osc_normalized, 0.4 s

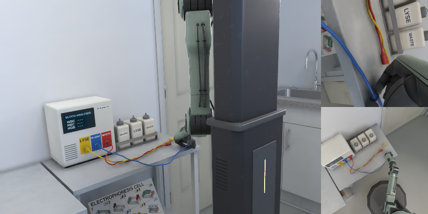R 460 -306 4, 14 -57 -81, 97 23 0, 6, tips 22 37 129, 24 72 131, 7 52 89, -14 49 80. Base. Camera -609 738 550, 76 -62 -21, -64 -77 -5

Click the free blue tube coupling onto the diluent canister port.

[0.055, 0.053, 0.171, 0.209, -0.101, -0.148, 1.00, 0.025, 0.147, -0.078, 0.029, -0.109, -0.077, 0.004, -0.001, -0.040, 0.000, 0.000, -0.032, 0.000, 0.000, 0.000]
